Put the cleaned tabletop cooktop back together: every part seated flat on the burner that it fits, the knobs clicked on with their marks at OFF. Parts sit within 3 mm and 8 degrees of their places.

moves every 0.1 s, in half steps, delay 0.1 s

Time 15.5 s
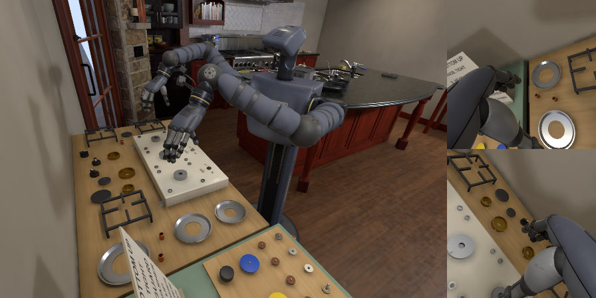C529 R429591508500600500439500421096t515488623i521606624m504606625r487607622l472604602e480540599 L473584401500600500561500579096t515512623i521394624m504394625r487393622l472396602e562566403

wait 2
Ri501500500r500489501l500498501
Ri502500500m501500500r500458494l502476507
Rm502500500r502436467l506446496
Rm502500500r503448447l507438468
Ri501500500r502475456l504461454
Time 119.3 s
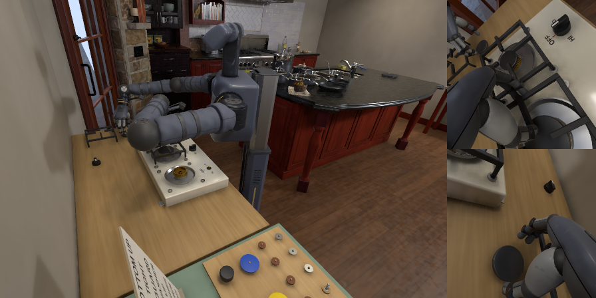C529 R365648558500600500500500400072t515503624i524590625m506590625r490541566l479539560e434594613 L433630499507599487550485414047t516484625i524423625m507423625r490457556l478458551e446575403

L502496499
hold
hold
L500496500498500499500
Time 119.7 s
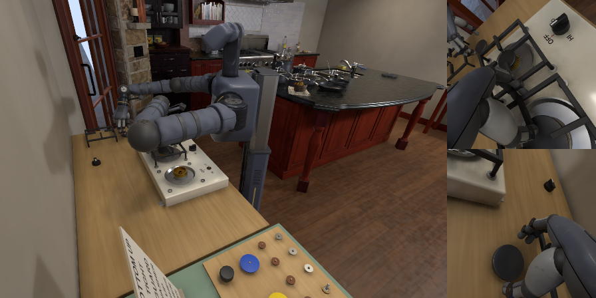C529 R365648558500600500500500400072t515503624i524590625m506590625r490541566l479539560e434594612 L434631499507599487550486414047t516484625i524423625m507423625r490457556l478458551e446576403

L499500498497500497500
L499504498497500497500
L499510498497500497500
L500512500497500497500
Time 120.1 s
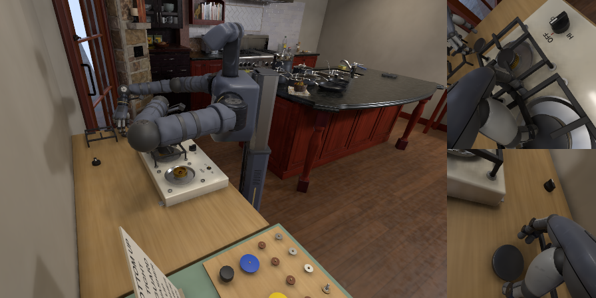C529 R365648558500600500500500400072t515503624i524590625m506590625r490541566l479539560e434594613 L433632498509599486549484415047t516484625i524423625m507423625r490457556l478458551e446576403

L502510499
L502504501
hold
hold
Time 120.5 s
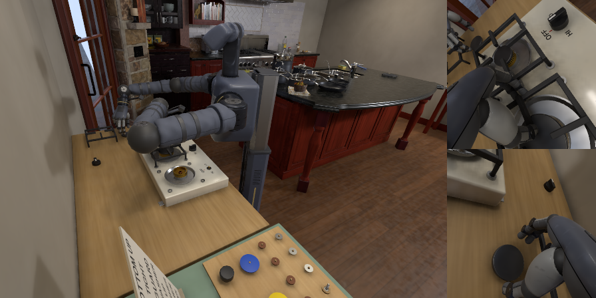C529 R365648558500600500500500400072t515503624i524590625m506590625r490541566l479539560e434594613 L433634498510599486549483415047t516484625i524423625m507423625r490457556l478458551e446577404

hold
R502512499
R502526499t500506500i500496500m500496500
R502532501498500501500t500507500m500495500
R500530500i500495500m500495500
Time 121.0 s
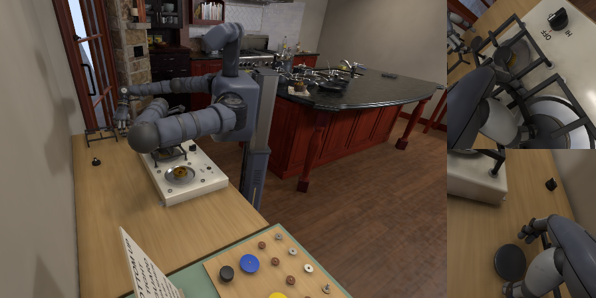C529 R366650558500600500500500400070t515504624i524589625m506590625r490541566l479539560e434595612 L433634498510599486549483415047t516484625i524423625m507423625r490457556l478458551e446577404

R500518500t500506500i500495500m500495500
Rt500505500i500495500m500495500
Rt500500501i500495500m500495500
Rt500503500i500499500m500499500
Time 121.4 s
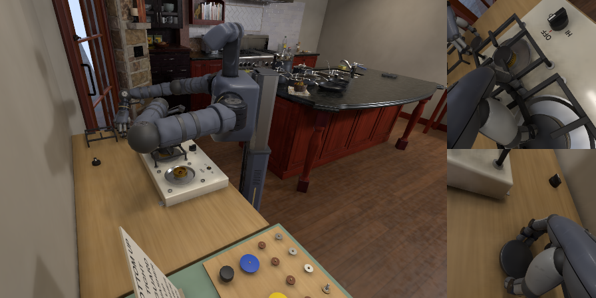C529 R365654558500600499500499400058t515510624i524583626m506583625r490541566l479539560e434597612 L433634498510599486549483415047t516484625i524423625m507423625r490457556l478458551e446577404

Rt501511500i499497500m500497500r500500498l500500498
Rt501519498i499494500m500495499r500500497
Rt501519498i499492500m500493499l500500497 Lt504462488
Ri499490499m500491498r500500497
R502496499m500490498r500500497l501500497 L500500500500500500500t503471493i498515498m499514497
R503484497t501518498 Lt501490498i499505499m500505499
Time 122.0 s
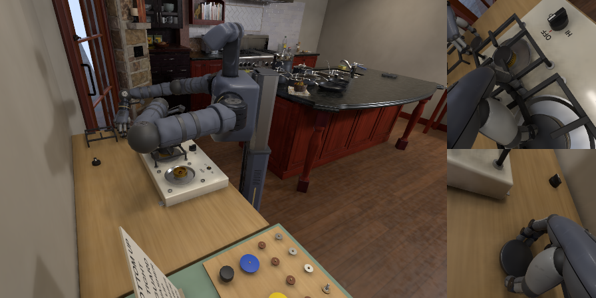C529 R365654558500600500500500400055t515513624i524583626m506583625r491540563l479539557e434597612 L433634498509599486549483415047t516484625i524423625m507423625r490457556l478458551e446577404

R506466492r500500497l501501498 Lt499501500i500499500m500499500
R522446475l500500498 Lt499502500i500498500m500498500
R540432457500502500500r499500497l500500498e511472524 L502496499498498501500t500503500i500497500m500497500
R551424444500504500500e511468524 L502482499498500501500t500503500i500496500m500496500
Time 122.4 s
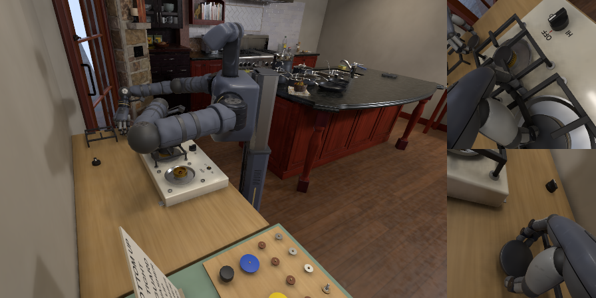C529 R368648556500600499500499400055t515512625i524582625m506582625r491540560l479540554e435595614 L433634498509599486549483415051t516487625i524421625m507421625r490457556l478458551e446577403

R555426437500506500500r500501498l500501498e510468520 L501466498t500506500i500494500m500494500r500502504l500501504
R559434431500506500500 L493450490500496500500t499503500i500497500m500497500r500501504l500501503
R561444429500504500500 L481444476502486501500t499494500i500505500m499505500r500502510l501502508
R566456425499504498500r499501499l500501499 L459462451505468503500t499488500i500512500m499512500
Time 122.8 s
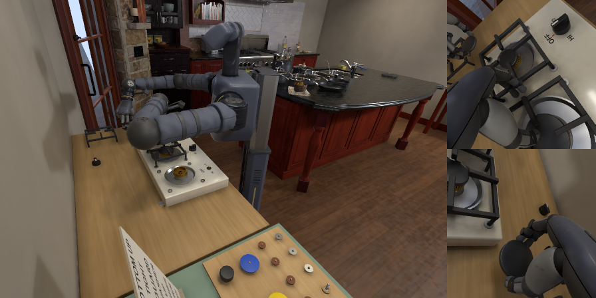C529 R381632541499600500496500400055t515512625i524582625m506582625r491541557l479541552e437587618 L432626497509599486552483416061t515492625i524416625m507416625r490458559l478459554e447572402

R569466420499506498500 L438486428505454505500t500488500i500512500m500512500
R570480418500506500500 L428498415505446505500t500489500i500511500m500511500
R570488416500506500500r500501499e482490482 L425500413504444507500t500492500i500505500m500505500
R572492417499506498500e475488472 L426502415504444507500t500497500i500504500m500504500
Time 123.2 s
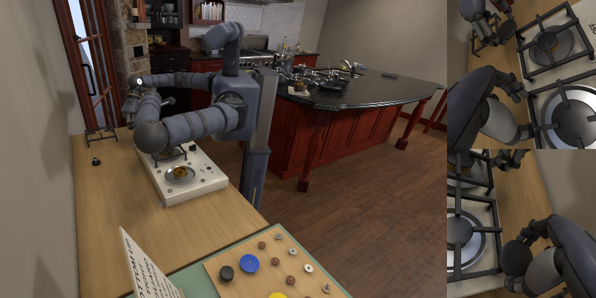C529 R394626527499600500493500400055t515512625i524582625m506582625r490542557l478542551e436586617 L421622484510599493574488434036t515479625i524429625m506429625r490459566l479461559e455572393

R572494417498506499500 L428502416502446508500i500501500m500501500
R572496417498506501500 L428500415502446508500t501494498i499505499m500504499r500500499l500500499e529496477
R572498417500506500500 L428500416501446510500t500499500i500501500m500501500r500501500l501500500
R572498417500506500500 L431500420501448510500t500494498i500503499m500503499r500500499
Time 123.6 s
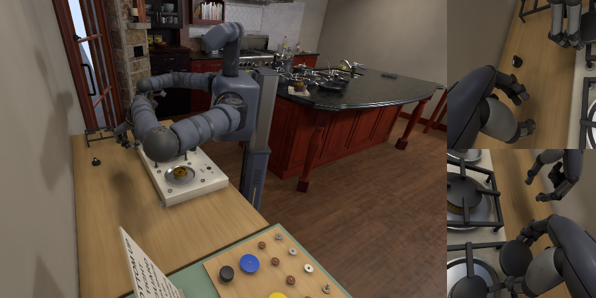C529 R409625509499600500488500401055t515512625i524582625m506582625r490542556l478542551e430585610 L406623466507600499595493468027t515475624i524433625m506433625r490459566l479461559e463573386

R572498417500506500500 L438502428500452508500t500501501i500498501m500499501r500500501l500500501
R572498417499506498500 L454500447500464506500
R572500417499506498500 L470500467499478504500t500502501
R572500417498506501500 L485500485499488502500m500499500
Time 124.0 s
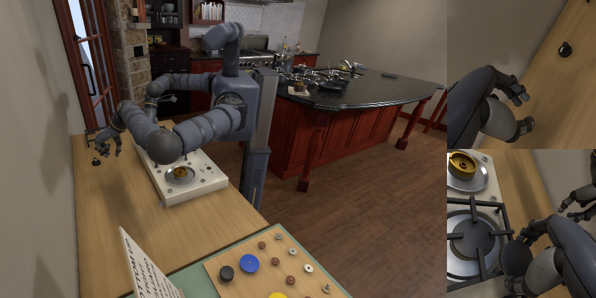C529 R426625489500600500484500401055t515512625i524582625m506582625r490542556l478542551e420586590 L392623450501600501600499504025t515473624i523433626m506433626r490460567l478461560e465574385

R572498417498506501500 L497500497498496501500
R572498417500506500500e479496391
R572500417500506500500 Lr500500499
R572502417500506500500
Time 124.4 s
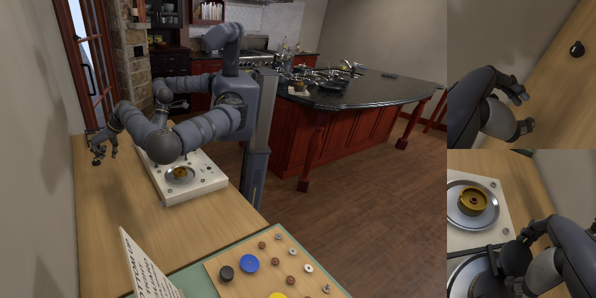C529 R440625474500600500480500402055t515512625i524582625m506582625r490542556l478542551e417586573 L391623449500600500600500507026t515473624i523432626m506433625r490460567l478461560e464574385

R571506420
R568520424500504500500 L500498500
R561532431498506501500
R545530448
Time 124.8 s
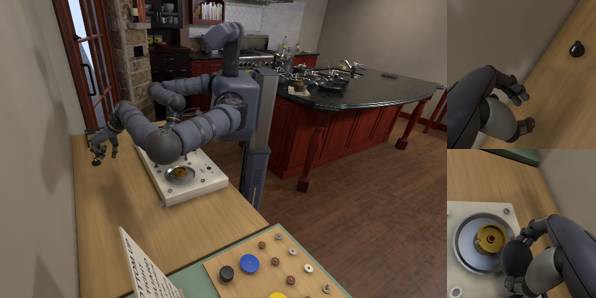C529 R455627457500600501476501403055t515512625i524582625m506582625r490542556l478542551e418587549 L391623449500600500600500507026t515473624i523432626m506433625r490460566l478461560e464574385

R528520467
R513510486
hold
R501498502
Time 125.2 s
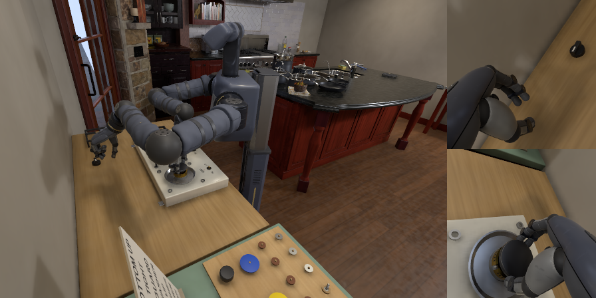C529 R462632449500600500475500403055t515512625i524582625m506582625r490542556l478542551e421591538 L391623449500600500600500507026t515473624i523432626m506433625r490460566l478461560e464574385

hold
R500498500500502500500
hold
R501504502500500500500
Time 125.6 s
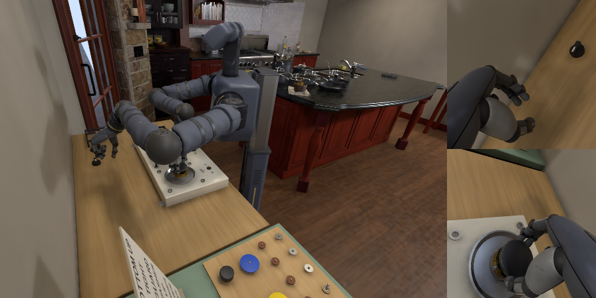C529 R462632449500600500474500403055t515512625i524582625m506582625r490542556l478542551e421591538 L391623449500600500600500507026t515473624i523432626m506433625r490460566l478461560e464574385

R501510502
R501514502
R500516500
R500512500
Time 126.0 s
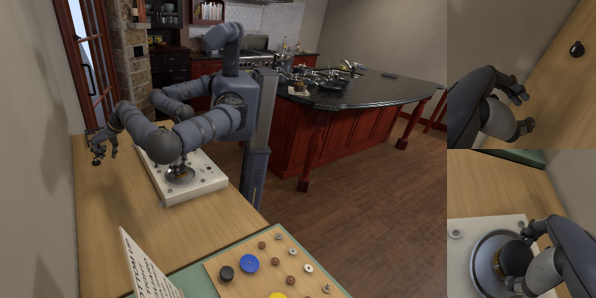C529 R462635449500600500474500403055t515512625i524582625m506582625r490542556l478542551e422592539 L391623449500600500600500507026t515473624i523432626m506433625r490460566l478461560e464574385

hold
hold
R501500502t501514498i500493499m500494499
Rt500505500i500498500m500498500 L499502502
R500500500500502500500t500499500i500501500m500501500 L491506511500494500500
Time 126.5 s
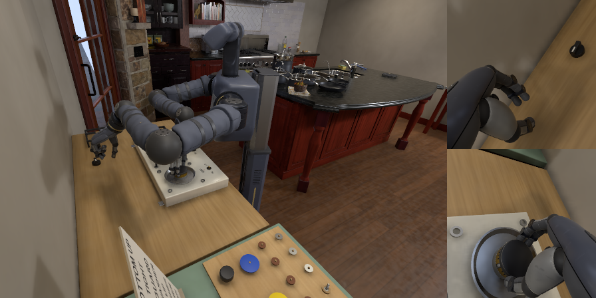C529 R462636449500600500474500403056t515512624i524583625m506583625r490542556l478542551e422593539 L391623449500600500600500507026t515473624i523432626m506433625r490460566l478461560e464574385

R500498500t500498500i499502500m500502500e499494498 L479514523500488500500
R500484500500500500500t500497500i500503500m500503500e496482499 L460526541500478500500
R499470504500498500500t500499500i500501500m500501500 L442538558500470500500
R490460522t500498500i500501500r500500501l500500501 L432544569500464500500
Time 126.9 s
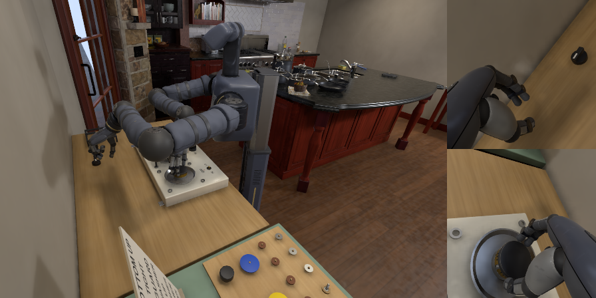C529 R462634449500600500474500404061t515509625i524585625m506585625r490542556l478542551e421591539 L385627455500600500598500518026t515473624i523432626m506433625r490460566l478461560e457575391

R477460544r500500503l500500503 L429546572498462501500e418520607
R462472571502502499500t500499500r500499504l500499503 L429546572498462501500e427520615
R451486591r500498507l501498506 L429544572499462502500e437524622
R447494600502504499500l500499503 L432544569501462502500
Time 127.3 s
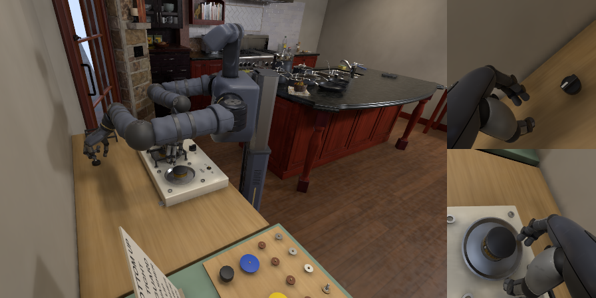C529 R456627460500600501473501404062t515508625i524585625m506585625r490542559l478541554e418587547 L369637470501600500590499545026t515473624i523432626m506433625r490460566l478461560e440580412

R448498602r500500504l500500503 L437542564501466502500
R447496600504502499500r500500502l500500502 L454532549501474502500
R447496598504502499500r500500502 L469520532499482502500
R449496598 L485508513
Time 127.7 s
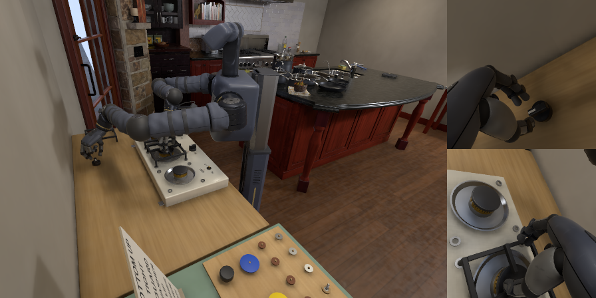C529 R444626481500600502471502404062t515508625i524586625m506585625r490541565l478540558e417586574 L358645482501600500577499563026t515473624i523432626m506433625r490460566l478461560e432586436

R447496600502502499500e540486626
R447496600504504499500l501499501e547480622
R447496600
R450496602502502499500
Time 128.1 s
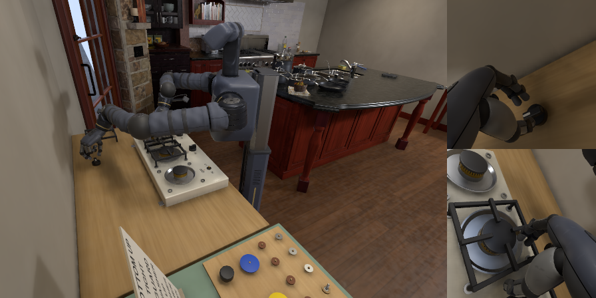C529 R433625503501600503470503405062t515508625i524586625m506585625r490540566l479539559e425584601 L356645483500600500576500565026t515473624i523432626m506433625r490460566l478461560e431586441

R452496603502504499500
R462498607504504499500
R471500608
R484500611502502499500
